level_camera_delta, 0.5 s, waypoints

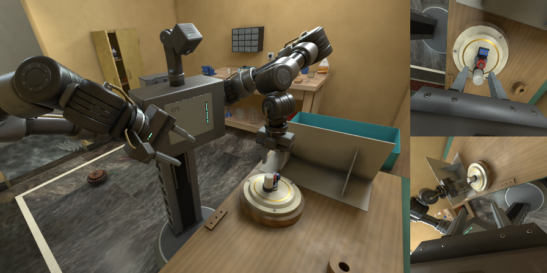R -73 252 402, 58 71 40, -58 71 -41, 56. L 204 430 565, 0 100 0, 78 0 -63, 44. Base. Camera 634, -3 48 88, 100 7 0

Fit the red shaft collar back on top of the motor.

R500500501500500500500 L435433578500500500500 B500500500
